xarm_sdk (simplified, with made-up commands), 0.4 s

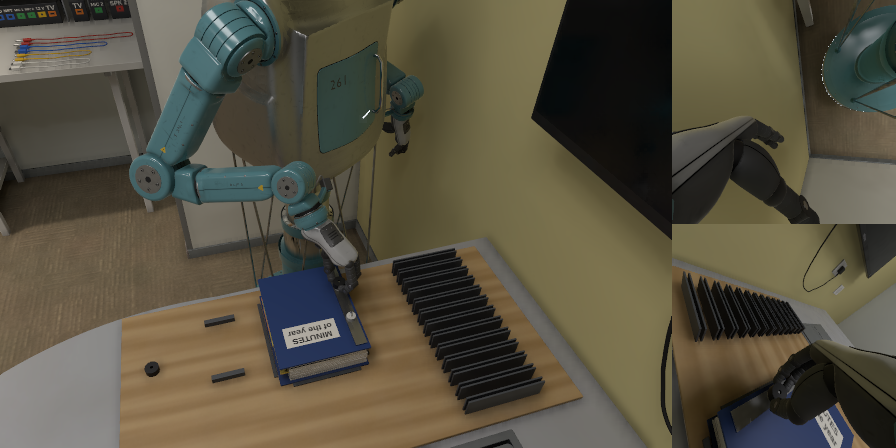R 308 -247 841, 0 1 -100, 100 -8 0, 16, tips 11 31 124, 24 62 125, 6 62 125. L 14 319 785, -80 14 -59, -60 -29 75, 96, tips 15 12 123, 21 -106 124, 4 -106 125. Base. Camera 728 -795 1592, -47 59 -66, 77 63 2
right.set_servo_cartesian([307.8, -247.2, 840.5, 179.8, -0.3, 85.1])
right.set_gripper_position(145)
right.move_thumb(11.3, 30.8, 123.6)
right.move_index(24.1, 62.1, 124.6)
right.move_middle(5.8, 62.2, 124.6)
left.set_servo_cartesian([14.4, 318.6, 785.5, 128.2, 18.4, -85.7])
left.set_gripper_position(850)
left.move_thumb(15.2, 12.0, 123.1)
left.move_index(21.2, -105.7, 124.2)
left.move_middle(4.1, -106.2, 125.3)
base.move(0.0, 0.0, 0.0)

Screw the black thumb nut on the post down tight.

right.set_servo_cartesian([307.8, -247.6, 841.6, 180.2, 0.0, 67.3])
right.set_gripper_position(196)
right.move_thumb(12.0, 27.3, 123.9)
right.move_index(24.4, 65.5, 124.8)
right.move_middle(4.7, 64.4, 124.8)
left.set_servo_cartesian([14.7, 318.4, 785.4, 128.4, 18.4, -85.6])
base.move(0.0, -0.1, 0.0)
